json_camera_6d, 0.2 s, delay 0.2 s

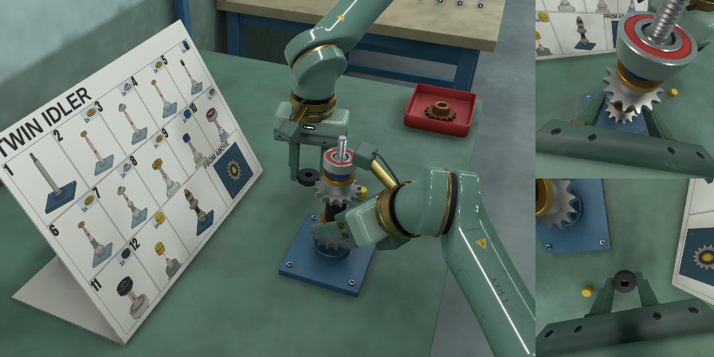R 69 -7 951, 0 80 60, -97 -15 19, 37. L 103 61 818, -46 16 87, 80 -36 49, 64. Base. Camera 610, 0 -80 -60
{"right": {"position": [0.069, -0.007, 0.951], "rotation": [-0.239, 0.581, -0.778, -0.971, -0.147, 0.189], "gripper": 0.037}, "left": {"position": [0.103, 0.061, 0.818], "rotation": [-0.389, -0.920, -0.038, 0.796, -0.357, 0.488], "gripper": 0.064}, "base": [0.000, 0.000, 0.000]}

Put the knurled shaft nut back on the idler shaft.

{"right": {"position": [0.074, -0.065, 0.878], "rotation": [0.329, 0.565, -0.757, -0.944, 0.194, -0.265], "gripper": 0.027}, "left": {"position": [0.143, 0.079, 0.766], "rotation": [-0.390, -0.920, -0.039, 0.796, -0.358, 0.488], "gripper": 0.064}, "base": [0.000, 0.000, 0.000]}
